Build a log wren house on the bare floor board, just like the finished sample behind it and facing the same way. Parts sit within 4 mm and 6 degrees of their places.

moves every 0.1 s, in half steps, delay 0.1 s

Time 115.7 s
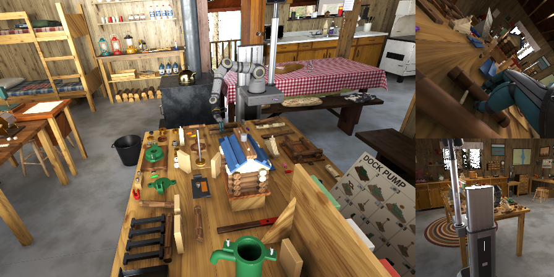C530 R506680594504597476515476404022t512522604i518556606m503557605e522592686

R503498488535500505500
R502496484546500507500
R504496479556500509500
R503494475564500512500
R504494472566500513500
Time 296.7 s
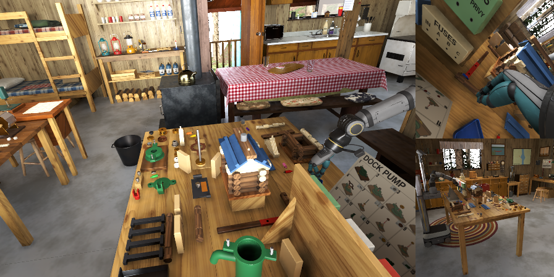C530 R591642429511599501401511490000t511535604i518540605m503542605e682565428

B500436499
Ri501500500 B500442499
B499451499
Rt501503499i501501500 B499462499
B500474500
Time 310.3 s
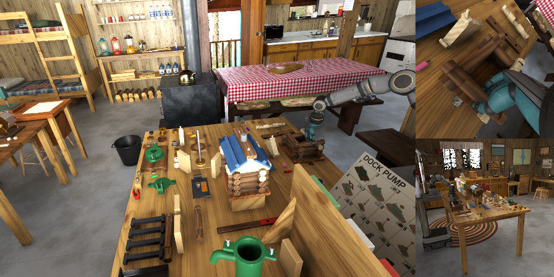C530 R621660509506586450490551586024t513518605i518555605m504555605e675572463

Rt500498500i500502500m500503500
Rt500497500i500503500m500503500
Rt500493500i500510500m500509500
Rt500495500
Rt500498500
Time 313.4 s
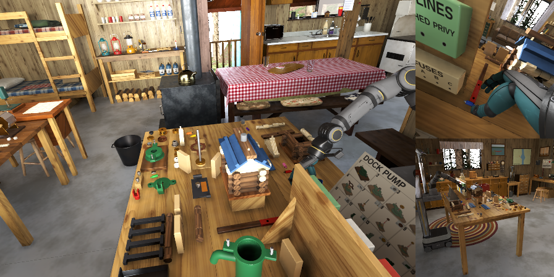C530 R573650406505592461400502491041t512512605i518566605m503566605e660570450

R481606465
R489596485
R495578493
R497556497
hold
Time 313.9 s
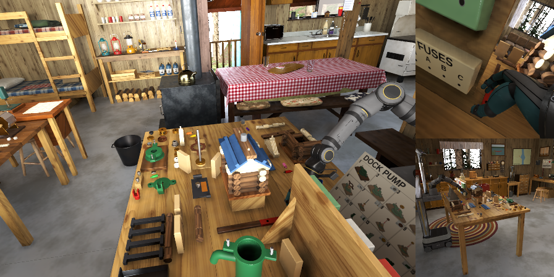C530 R571666403505591459401500487041t512512605i518566605m503566605e652582452

hold
R499508498
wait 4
R497506497
hold
hold
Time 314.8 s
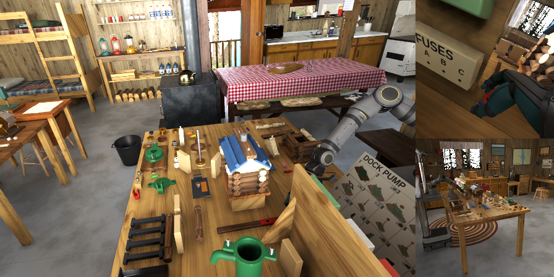C530 R571667403505591460401500488041t512512605i518566605m503566605e652582452

hold
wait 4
R494522492
R490542487
R487562484
R487570484
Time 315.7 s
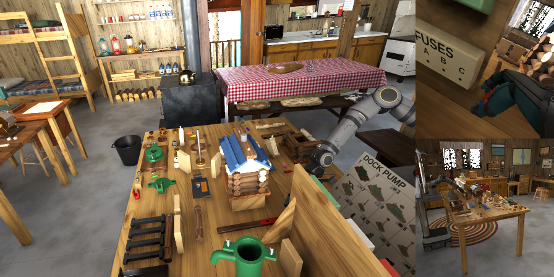C530 R570671402505591459401500487041t512512605i518566605m503566605e649585451

R491566489
R494556492
hold
R498520496
hold
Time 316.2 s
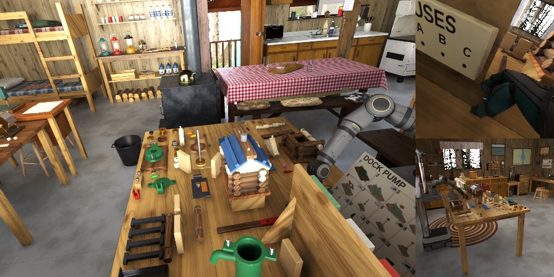C530 R569681401505591459401500487041t512512605i518566605m503566605e646591449

hold
R509506501501500497500
R519508503502500495500
R528506505502500490500
R532506508503500486500
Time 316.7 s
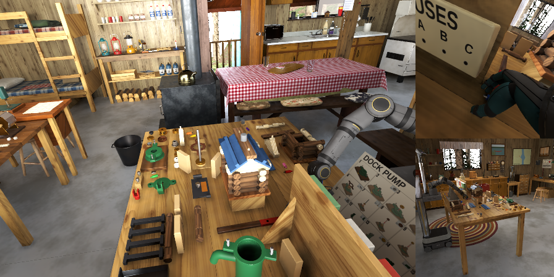C530 R571681401506591460401501487041t512512605i518566605m504567605e647590450

R531504513502500484500
R528504514502498484500m499498501
R524504516501498487500e527494532
R518506516502500488500e527496532
R512506512m499498500e522498527
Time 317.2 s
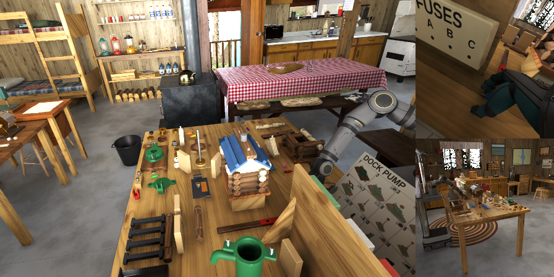C530 R577680404514591461401509487041t512512605i518566605m504566605e649588452

Rm499498500e519496520
R499498498
R494486492
R486460493
R478434499m500501500
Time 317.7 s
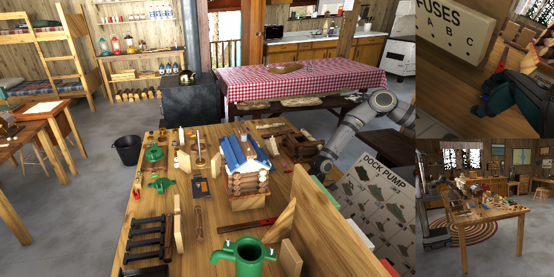C530 R577678405516591461401512488040t512512605i518566605m503564605e650586452

R475412508
R477406516
R485428515
hold
hold
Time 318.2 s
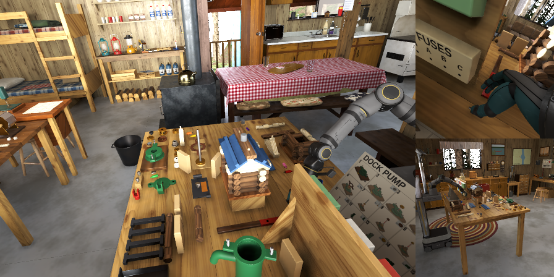C530 R574663407516591461401512488041t512512605i518566605m503565605e654580453

hold
R497502497
hold
R498508496504498500500t500505500i500495500m500495500
R499518498512494503500
R501530497523490508500t500505500i500495500m500495500
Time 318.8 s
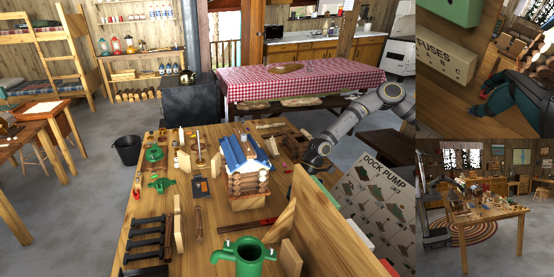C530 R574663408516592465402511486033t512516605i518562605m503561605e654580453

R503542497533488510500t500501500i500499500m500499500
R505550496540484513500t501506499i500496499m500498499
R505560496546484516500t500502500i500498500m500498500
R506564498543484514500t500504499i500497499
R503566497538486512500t500509498i500494499m500496499
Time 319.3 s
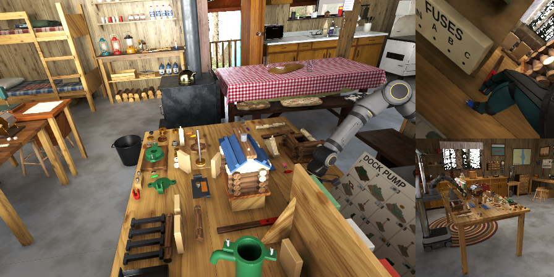C530 R575674408510599491403508479025t513521604i518558605m503559605e649574438

R502560499528490510500t499500500i500500501m501500500
R499552498t500498501i500502501m500501500
R497538499
Ri500501500
Rt500499500
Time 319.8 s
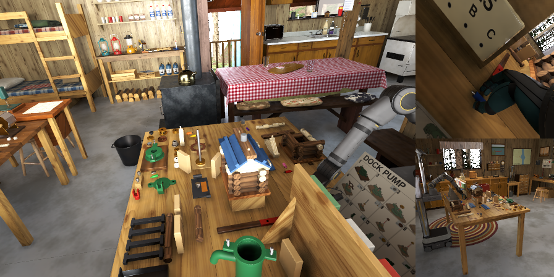C530 R576681409506600501403506476026t513520605i518558605m503559605e644574425

hold
hold
Rt500504500i500497500m500497500
Rt500506500i500495500m500495500
Ri500494500
Rt500505500i500494500m500495500
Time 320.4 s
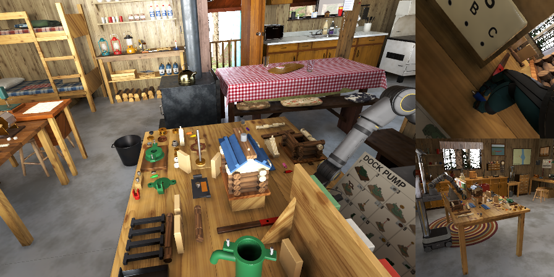C530 R575681409506600501403506476018t513525605i518555606m503555605e644574424

Rt500505500i500494500m500495500
Rt500505500i500494500m500495500
R499506498t500503500i500493500m500495500
Rt500503499i500497499m500499500
Rt501508497i500495498m501499499
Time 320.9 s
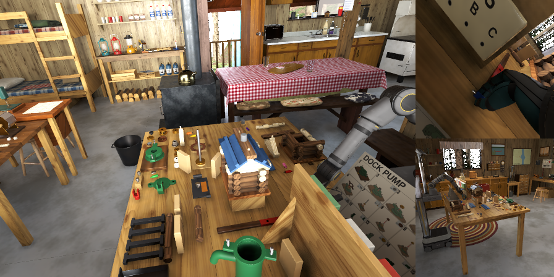C530 R575681409506600501403506476011t513527605i518550607m503550606e644574424

Rt501509497
R499506498502498499500t501510497i499493498m500497499
R499506498502490499500m500496499
R500508500501480497500
R502508504499468498500
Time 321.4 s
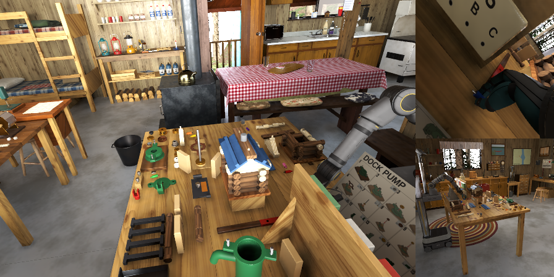C530 R576681409506600502404506474010t513528605i518550606m503550606e645574427

R502508506499458498500
R501508508500448500500
R500506511500440500500
R499506513500434500500
R498504516500430500500
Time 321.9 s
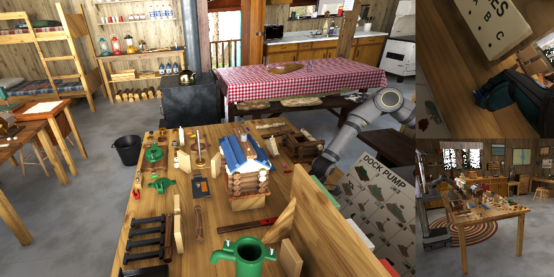C530 R576681410506600503416507446009t513528605i517550606m504550606e649588451

R498504516500432500500
R497506514498438501500
R498506510498448501500
R497508508498456501500
R499508507500466500500
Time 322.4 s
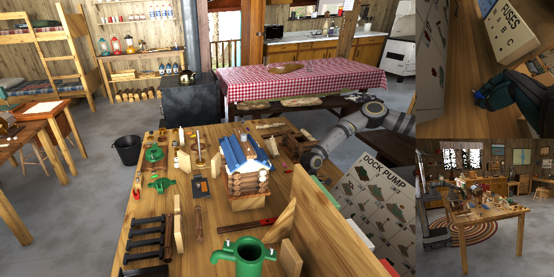C530 R576681412504600505448506415009t513528605i517550606m504550606e651604459

R498508505500474500500
R497508503502482499500
Re512512512
hold
hold
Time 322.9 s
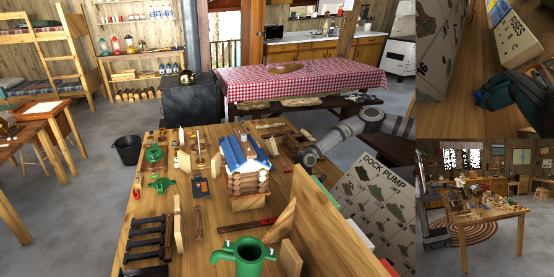C530 R576681413503600505458506409009t513528605i517550606m504550606e650608459

hold
hold
hold
R497504499500500500500
hold
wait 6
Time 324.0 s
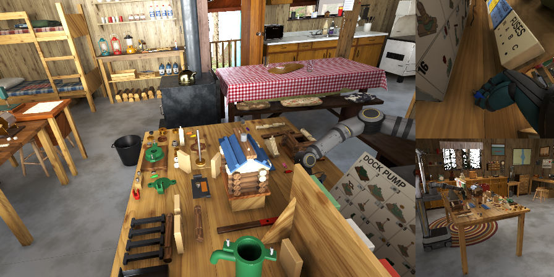C530 R576681413503600505459506409009t513528605i517550606m504550606e650609459

Rt500506499i500495499m500498499
Rt500502500i500499500m500499500
Rt500499500i500501500m500501500
Ri500502500m500502500
R497504497t500498500i500503500m500503500
Rt500498500i500503500m500503500
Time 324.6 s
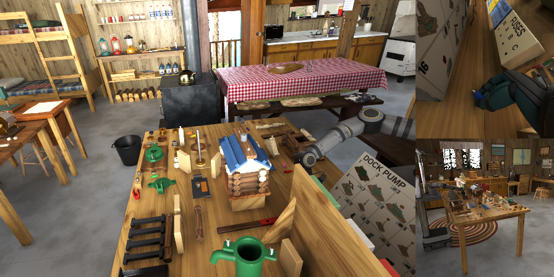C530 R576681413503600505459506409012t513526605i517551606m503551606e650609459

Rt500494500i500509500m500506500
Rt500493500i500512499m500507500
hold
Rt500498499i500508498
Ri500500499
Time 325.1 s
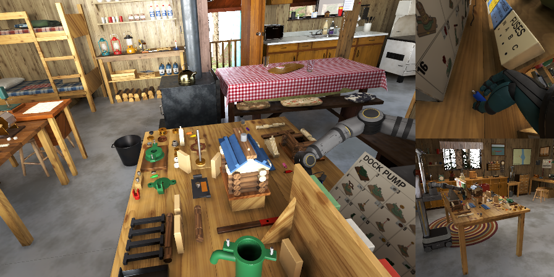C530 R576681413503600505459506409029t512519605i517562605m503559606e650609459

Ri500497500
R497500499i500496501m500501499
R498486501
R497468503502502499500
R497446503
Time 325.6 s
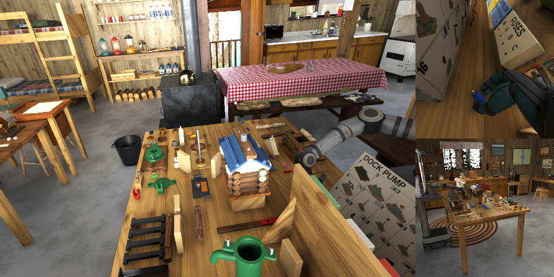C530 R576679413503600505459506409028t513520604i517560605m503560605e651607460

R497432503
R498428501
R499434498500500500500
R498454496
hold
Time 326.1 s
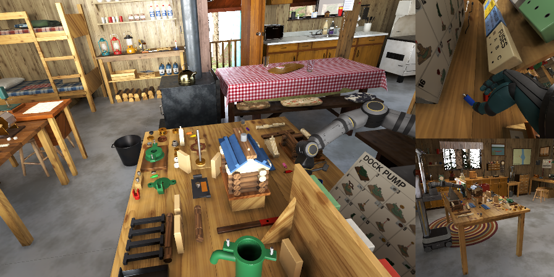C530 R576666414503600506458507410028t513520604i517560605m503560605e652600460

hold
hold
hold
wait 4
R501496517502510499500t500494500i500505500m500504500
R506488539504524498500
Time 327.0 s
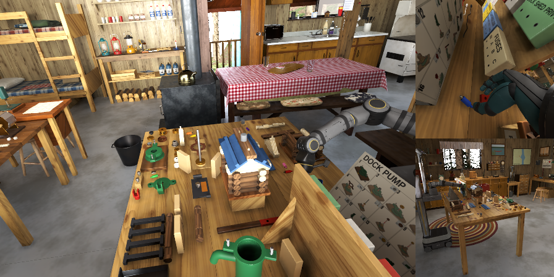C530 R576665414503600506458506410028t513519604i517560605m503560605e653599461

R512476564505540496500e559454538
R518468584507552495500e571444540
R524460603506564493500
R529454620508572492500
R532448632507580491500
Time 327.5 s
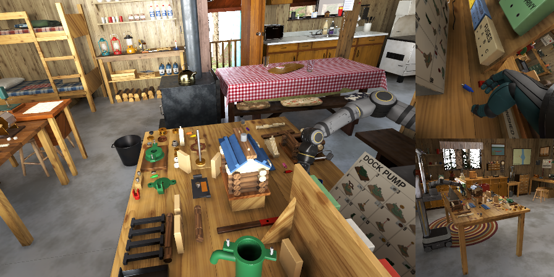C530 R580659428507599508433511427038t512514604i517565605m503564605e664588466

R531446636506582489500
R529448631506580489500
R527454621506574489500e562438493
R524460603505562491500
R519468585503552492500
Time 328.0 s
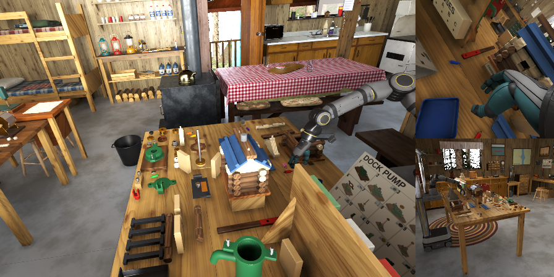C530 R587648454518598504406518471038t512514604i517565605m503564605e675574465

R513480555502534495500
hold
R499498509
hold
hold
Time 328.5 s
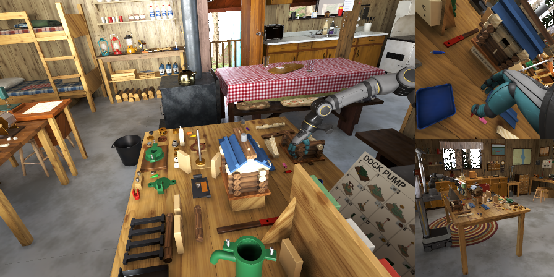C530 R589644463521598502403521490038t512514604i517565605m503564605e677571463

hold
B500499500
B499496500
B499491500
B498485500
